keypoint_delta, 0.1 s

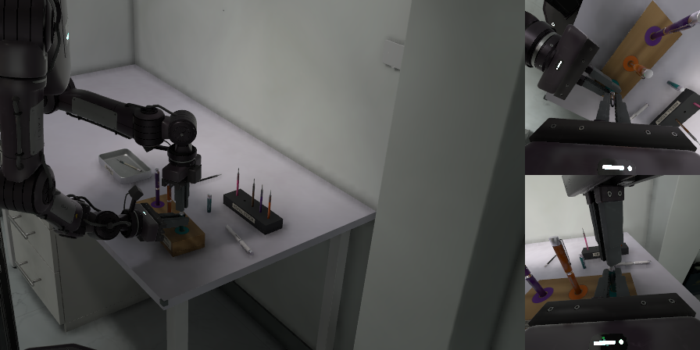R -146 923 1419, 82 21 53, 54 0 -84, 9. L -146 879 1419, 0 100 0, 41 0 91, 9. Base. Camera 998, 3 48 87, 100 -6 0

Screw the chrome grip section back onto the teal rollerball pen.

R501500500504500491494500507 L502500499496500494503500509 B500500500
